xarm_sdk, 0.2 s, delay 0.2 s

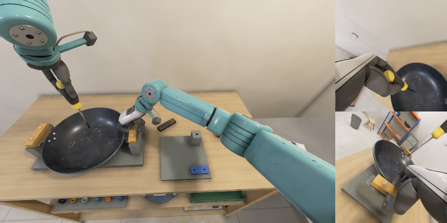R 486 121 113, 1 0 -100, -1 100 0, 13, tips 16 27 107, 18 65 108, 6 45 63. L 479 270 334, 0 0 -100, -63 -77 0, 23, tips 15 -26 124, 23 -64 126, 6 -63 125. Base. Head -3 46. Camera 145 -4 576, 70 -4 -72, -5 -100 0
right.set_servo_cartesian([486.1, 121.2, 112.6, -180.0, 0.7, -179.6])
right.set_gripper_position(117)
right.move_thumb(16.4, 26.8, 106.8)
right.move_index(17.5, 65.4, 108.0)
right.move_middle(6.5, 44.7, 62.9)
left.set_servo_cartesian([478.6, 269.7, 333.6, -179.8, 0.2, -39.3])
left.set_gripper_position(201)
left.move_thumb(15.1, -25.7, 124.4)
left.move_index(23.3, -63.9, 125.8)
left.move_middle(6.0, -62.8, 125.4)
base.move(0.0, 0.0, 0.0)
head.move(-2.9, 45.7)

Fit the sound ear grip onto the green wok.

right.set_servo_cartesian([487.5, 118.8, 112.8, -180.0, 0.7, -179.7])
right.set_gripper_position(0)
right.move_thumb(16.9, 34.8, 103.7)
right.move_index(19.5, 56.4, 104.3)
right.move_middle(6.5, 44.8, 62.8)
left.set_servo_cartesian([478.7, 269.8, 333.9, -179.8, 0.2, -39.3])
left.set_gripper_position(68)
left.move_thumb(17.7, -46.8, 118.3)
left.move_index(22.3, -51.2, 121.8)
left.move_middle(5.6, -54.5, 122.1)
base.move(0.0, 0.1, 0.0)
